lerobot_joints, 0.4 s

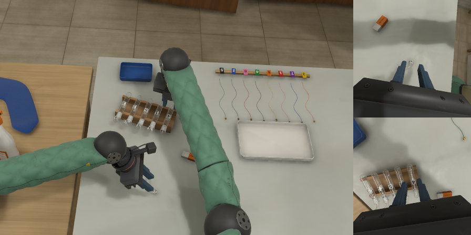R joints 67 32 -44 58 -127 101 36, 1022 -426 98, 5 -1 -100, -39 -92 -1, 27. L joints 76 5 -85 82 -93 63 -24, 749 -333 69, -7 -52 -85, -99 12 0, 31. Torso joints 679. Camera 85 -249 1254, 60 -13 -79, -12 -99 7
{"right_j1.pos": 66.5, "right_j2.pos": 31.6, "right_j3.pos": -44.3, "right_j4.pos": 58.0, "right_j5.pos": -127.1, "right_j6.pos": 101.4, "right_j7.pos": 36.3, "right_grip.pos": 24, "left_j1.pos": 75.7, "left_j2.pos": 5.2, "left_j3.pos": -84.6, "left_j4.pos": 82.4, "left_j5.pos": -93.2, "left_j6.pos": 62.6, "left_j7.pos": -23.6, "left_grip.pos": 28, "t1.pos": 678.8}

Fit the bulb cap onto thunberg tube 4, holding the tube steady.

{"right_j1.pos": 65.4, "right_j2.pos": 31.1, "right_j3.pos": -43.8, "right_j4.pos": 57.1, "right_j5.pos": -128.1, "right_j6.pos": 100.2, "right_j7.pos": 35.7, "right_grip.pos": 24, "left_j1.pos": 74.7, "left_j2.pos": 4.4, "left_j3.pos": -85.2, "left_j4.pos": 81.2, "left_j5.pos": -93.9, "left_j6.pos": 61.7, "left_j7.pos": -24.1, "left_grip.pos": 28, "t1.pos": 677.8}
